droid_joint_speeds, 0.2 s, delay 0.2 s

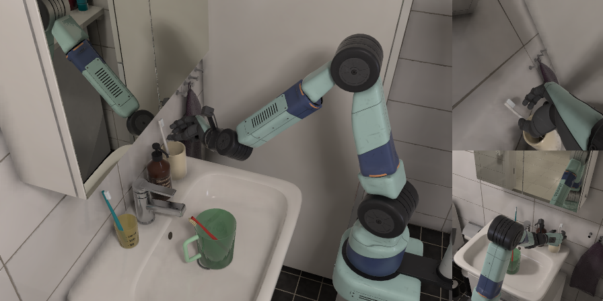R joints 15 23 16 115 51 -40 37, 634 -82 150, 90 17 -40, 18 -98 -2, 26, tips 15 26 124, 23 68 125, 6 67 126, -10 40 66, -21 39 60. Camera 110 918 1015, 26 -72 -64, -94 -34 0

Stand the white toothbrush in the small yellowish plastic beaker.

[0.02, 0.05, 0.03, -0.04, 0.00, -0.02, -0.01, 0.72, 0.000, 0.000, 0.000, 0.000, 0.000, 0.000, 0.000, 0.000, 0.000, 0.000, 0.000, 0.000, 0.000, 0.000, 0.000]
